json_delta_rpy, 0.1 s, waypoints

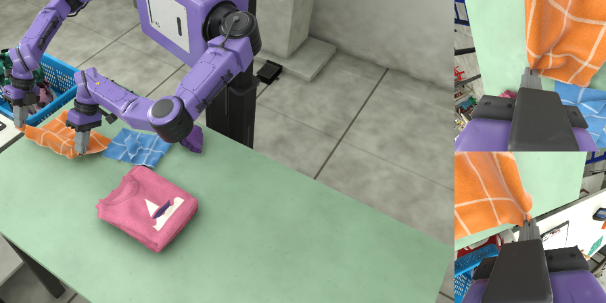R 585 -222 880, 47 13 -87, 84 23 49, 2. L 493 -5 871, 47 13 -87, -84 -23 -49, 2. Base. Camera 720 919 1835, -43 -48 -76, -74 67 0

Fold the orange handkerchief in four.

{"right": {"position": {"x": 2.7, "y": 1.5, "z": -4.3}, "rotation": {"roll": 0.0, "pitch": -0.9, "yaw": -0.1}, "grip": 0.00}, "left": {"position": {"x": 0.9, "y": 1.0, "z": -0.7}, "rotation": {"roll": 0.0, "pitch": -0.6, "yaw": 0.0}, "grip": 0.00}, "base": {"forward": 0.3, "left": 0.0, "turn_left": 0.0}}
